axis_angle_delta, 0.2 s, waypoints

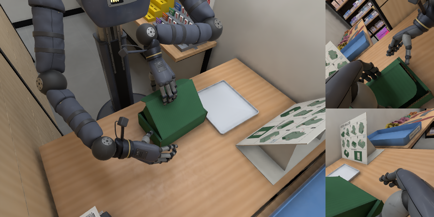R 574 -99 82, -32 76 -56, 92 39 0, 93, tips 16 -6 124, 22 102 126, 4 102 125, -13 103 121, -28 102 104. L 440 -27 169, 8 0 -100, -100 1 -8, 71, tips 15 -5 124, 21 -92 125, 4 -91 125, -13 -93 122, -28 -92 108. Base. Camera 856 -309 734, -50 36 -79, 54 84 4

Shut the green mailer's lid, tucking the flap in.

right gripper: 9.1; thumb: 0.0 0.1 0.0; index: 0.0 0.0 0.0; middle: 0.0 0.0 0.0; ring: 0.0 0.0 0.0; little: 0.0 0.0 0.0
left position: -0.2 0.1 -0.9; rotation: -0.01 -0.74 0.68 3.5; gripper: 6.2; thumb: 0.0 -0.7 0.0; index: 0.0 0.4 0.0; middle: 0.0 0.2 0.0; ring: 0.0 0.7 0.0; little: 0.0 0.4 0.1
base: 0.0 0.0 0.0
